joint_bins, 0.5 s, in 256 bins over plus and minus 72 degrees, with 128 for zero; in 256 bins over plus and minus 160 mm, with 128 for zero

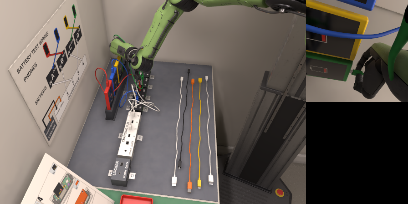R joints -50 64 72 -87 76, -31 -752 174, -87 -40 -28, 34 -91 24, 0, tips 13 38 105, 20 54 108, 7 45 63, -10 43 56. Torso joints 849. Base. Camera 786 -200 824, -62 -30 -73, -43 90 0

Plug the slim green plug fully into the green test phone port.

128 128 128 128 128 0 129 136 122 130 121 122 128 128 128 128 128 128 128 128 128 128
